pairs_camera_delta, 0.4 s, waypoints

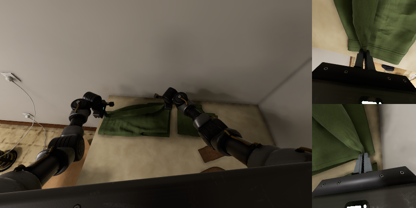R 85 6 931, 2 25 97, 8 -96 25, 3. L -353 78 898, 1 50 87, -8 87 -50, 6. Base. Head -5 55. Camera 1629, 0 -57 -82

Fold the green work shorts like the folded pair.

R: position x=+5 y=+3 z=+5 rotation rx=-1.5 ry=+0.2 rz=-0.1 grip=-3 | L: position x=-1 y=+0 z=+3 rotation rx=-1.7 ry=-0.4 rz=+0.3 grip=+1 | base forward=+0 left=+0 turn_left=+0.0
